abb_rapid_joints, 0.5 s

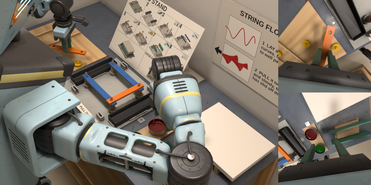R joints 113 71 -80 128 92 -95 76, 394 -317 147, 0 0 -100, -33 -94 0, 62. L joints 109 56 -85 118 83 -94 2, 447 265 94, 0 6 -100, -86 -50 -3, 21. Torso joints 400. Base. Camera -193 -803 995, 51 51 -69, 71 -71 -1
T_ROB_R: MoveAbsJ [112.8,71.0,-80.1,128.0,92.2,-95.3,76.4], vmax, fine, tool0;
T_ROB_R: g_MoveTo 62.2;
T_ROB_L: MoveAbsJ [108.7,55.5,-85.0,117.5,83.4,-93.6,2.0], vmax, fine, tool0;
T_ROB_L: g_MoveTo 20.7;
Set_torso [399.6];
Set_base [0.0,0.0,0.0];

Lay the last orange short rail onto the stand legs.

T_ROB_L: MoveAbsJ [109.3,44.9,-82.4,115.2,84.9,-96.1,30.1], vmax, fine, tool0;
T_ROB_L: g_MoveTo 11.7;
Set_base [0.1,0.0,0.0];
